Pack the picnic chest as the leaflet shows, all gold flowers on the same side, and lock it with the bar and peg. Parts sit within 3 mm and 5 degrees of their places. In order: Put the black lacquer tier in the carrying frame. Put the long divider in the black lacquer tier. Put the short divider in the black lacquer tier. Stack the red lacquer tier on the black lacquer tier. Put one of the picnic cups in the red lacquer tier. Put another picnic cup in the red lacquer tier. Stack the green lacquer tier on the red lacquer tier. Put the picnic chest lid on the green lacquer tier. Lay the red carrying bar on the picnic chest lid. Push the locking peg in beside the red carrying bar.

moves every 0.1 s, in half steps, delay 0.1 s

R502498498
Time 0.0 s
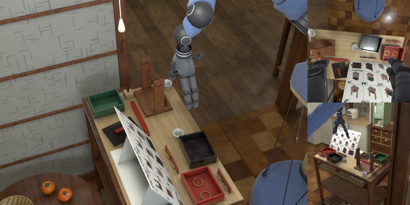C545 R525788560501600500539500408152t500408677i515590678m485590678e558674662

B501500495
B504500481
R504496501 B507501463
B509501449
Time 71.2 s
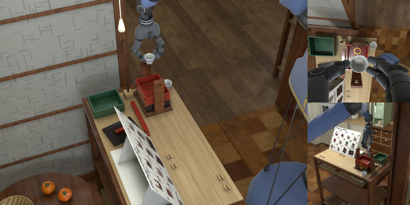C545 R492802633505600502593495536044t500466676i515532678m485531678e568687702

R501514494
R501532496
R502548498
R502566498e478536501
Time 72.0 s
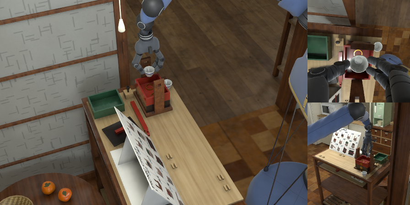C545 R492825632505600502593494537044t500466676i515532678m485531678e561701703

R502550500e480556513
R502532500
R504518497
R504506497
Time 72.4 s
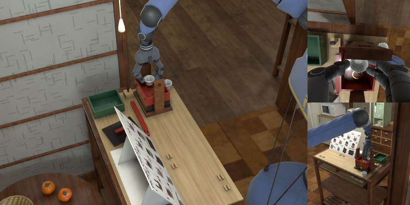C545 R492835633505600502593495537044t500466676i515532678m485531678e558708705

hold
hold
hold
hold
R504498497
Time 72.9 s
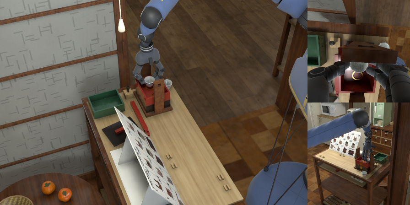C545 R492837632505600502593495537044t500466676i515532678m485531678e558708705

R504502499
R502508500
R502514500
R502512498
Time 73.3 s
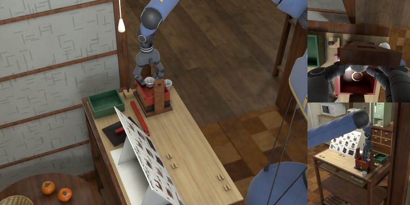C545 R492839633505600502593495537044t500466676i515532678m485531678e557710705

R502508498
R502506498
R502506500
hold
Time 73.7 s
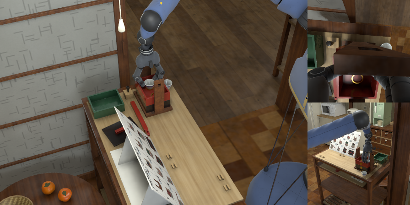C545 R492841633505600502593495537044t500466676i515532678m485531678e557711705

hold
Rt500505499i500495499m500496499
R504496497t500502500i500498500m500499500
Rt500499500i500501500m500501500
R502494498t500498500i500502500m500502500
